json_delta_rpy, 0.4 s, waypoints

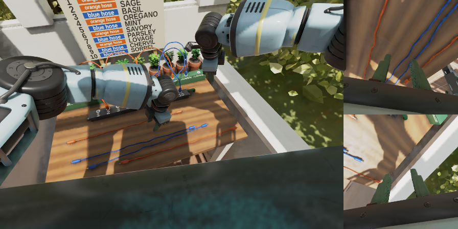R 580 -241 234, 21 -32 -92, 88 -35 32, 40. L 456 29 93, 1 29 -96, -89 -43 -15, 40. Base. Camera 106 -10 619, 59 -7 -80, -12 -99 0

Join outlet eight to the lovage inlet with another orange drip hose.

{"right": {"position": {"x": -44.3, "y": -33.1, "z": -51.3}, "rotation": {"roll": -15.3, "pitch": 13.4, "yaw": 11.9}}, "left": {"position": {"x": -31.3, "y": 31.1, "z": -9.2}, "rotation": {"roll": 15.3, "pitch": 11.0, "yaw": -5.4}}, "base": {"forward": 0.3, "left": -0.1, "turn_left": 0.0}}
